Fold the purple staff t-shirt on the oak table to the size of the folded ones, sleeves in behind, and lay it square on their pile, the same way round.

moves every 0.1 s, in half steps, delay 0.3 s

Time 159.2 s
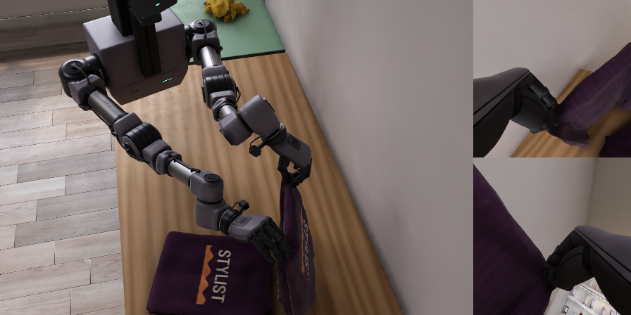C549 R521759397570539440534408480003t517536625i521554627m505554627r489548622l472549609e425766491 L529758448498600493403499522003t513465625i521447626m505447627r489452622l472452609e480748525

B497489500
hold
hold
hold
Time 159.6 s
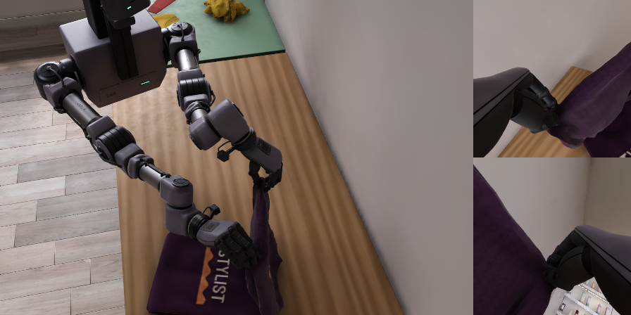C549 R507759394570539440534408480003t517536625i521554627m505554627r489548622l472549609e413766488 L515759446497600493403499522003t513465625i521447626m505447627r489452622l472452609e467748522

hold
hold
hold
hold
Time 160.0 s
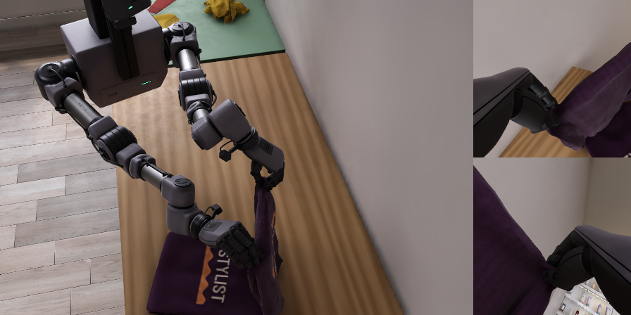C549 R509759394570539440534408480003t517536625i521554627m505554627r489548622l472549609e413766489 L517758446498600493403499522003t513465625i521447626m505447627r489452622l472452609e468748522

hold
hold
hold
hold
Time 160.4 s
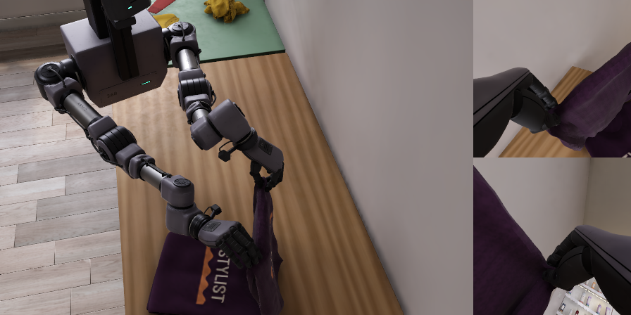C549 R509759394570539440534408480003t517536625i521554627m505554627r489548622l472549609e413766489 L517758446498600493403499522003t513465625i521447626m505447627r489452622l472452609e468748522

hold
hold
hold
hold
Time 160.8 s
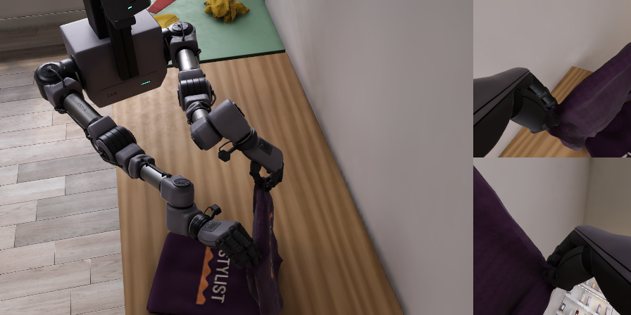C549 R509759394570539440534408480003t517536625i521554627m505554627r489548622l472549609e413766489 L517758446498600493403499522003t513465625i521447626m505447627r489452622l472452609e468748522

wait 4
B501502500
B503509500
B507522500
B512536500
B516547500
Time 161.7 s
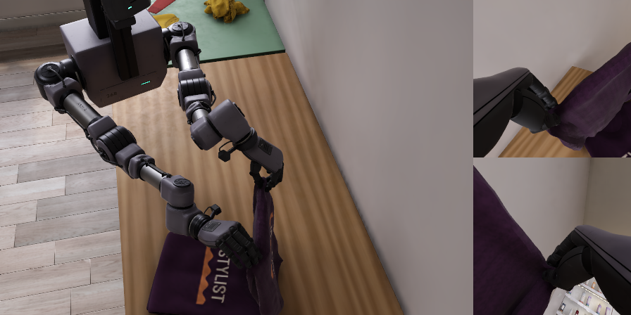C549 R509759394570539440534408480003t517536625i521554627m505554627r489548622l472549609e415766489 L517758446498600493403499522003t513465625i521447626m505447627r489452622l472452609e469748523

B518552500
B518553500
B516549499
B514541499
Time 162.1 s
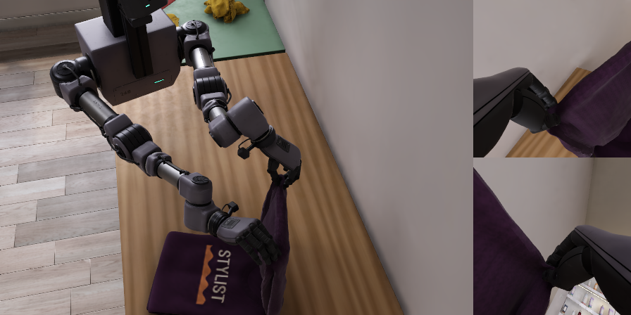C549 R527759398570539440534408480003t516536625i521554627m505554627r489548622l472549609e434766493 L535758449498600493403500522003t513465625i521447626m505447627r489452622l472452609e489748526

B510528500
B505513500
hold
hold
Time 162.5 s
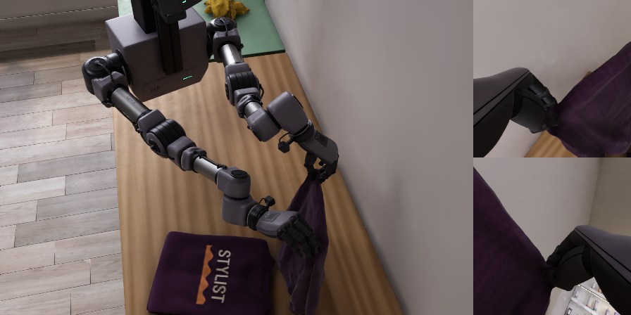C549 R548759402570539440534408480003t517536625i521554627m505554627r489548622l472549609e453766496 L556758454498600493403500522003t513465625i521447626m505447627r489452622l472452609e508748530

hold
hold
hold
L500500500
